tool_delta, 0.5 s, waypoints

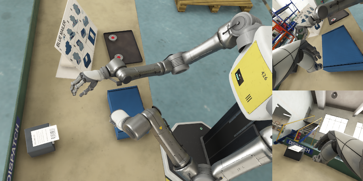R -168 987 593, -57 65 -50, -67 -72 -17, 28, tips 15 29 134, 26 73 135, 7 73 136, -11 44 72. L 42 998 442, 0 100 0, 60 0 -80, 18, tips 16 -34 134, 25 -67 135, 7 -68 135, -11 -43 72. Base. Camera 1141, 10 84 54, 99 -11 0

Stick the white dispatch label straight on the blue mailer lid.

R507502508501499499499t500500500i500500500m500500500r500500501 L491507503501501500501t500500500i501500501m500501500r500500500 B536556558
